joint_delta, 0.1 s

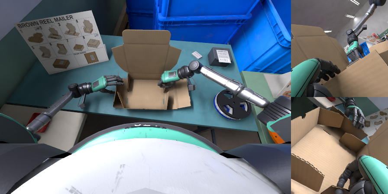R joints 34 42 -58 83 96 -51 -72, 421 -111 42, 2 14 -99, 9 99 14, 0, tips 17 35 106, 20 49 106, 6 45 63, -10 43 56, -22 42 51. L joints 12 37 -30 63 141 -70 -119, 407 169 58, 21 -73 -65, -19 62 -76, 89, tips 15 5 124, 21 -99 126, 4 -99 125, -13 -99 122, -27 -98 106. Torso joints 389. Base. Head 0 63. Camera 67 0 626, 44 0 -90, 0 -100 0

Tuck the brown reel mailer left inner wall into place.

R496489498481505499484500t503518487i505480484m500499501r500499500l501500500 L498500498516499513508499t500500500i499500500m500500500r500500500l499499500 B500500500
